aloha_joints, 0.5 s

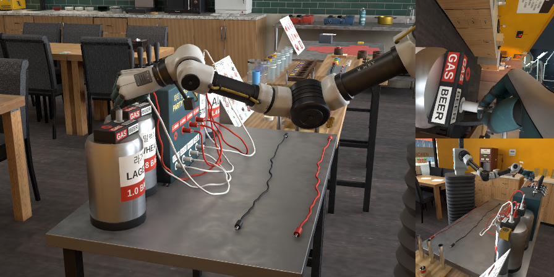R joints 39 42 68 14 -48 -37, 591 -666 304, 23 -75 -62, 97 20 12, 0, tips 12 40 123, 16 54 126, 6 44 63, -10 41 57, -22 41 52. Torso joints 360. Base. Camera 983 619 630, -43 -85 -30, -89 45 0
[0.676, 0.731, 1.195, 0.237, -0.836, -0.647, 0.00, 0.012, 0.040, 0.123, 0.016, 0.054, 0.126, 0.006, 0.044, 0.063, -0.010, 0.041, 0.057, -0.022, 0.041, 0.052, 0.360, 0.000, 0.000, 0.000]

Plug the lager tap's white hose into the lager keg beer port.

[0.665, 0.724, 1.165, 0.246, -0.824, -0.652, 0.00, 0.017, 0.055, 0.118, 0.019, 0.034, 0.118, 0.006, 0.045, 0.063, -0.010, 0.043, 0.055, -0.021, 0.041, 0.052, 0.359, 0.000, 0.000, 0.000]
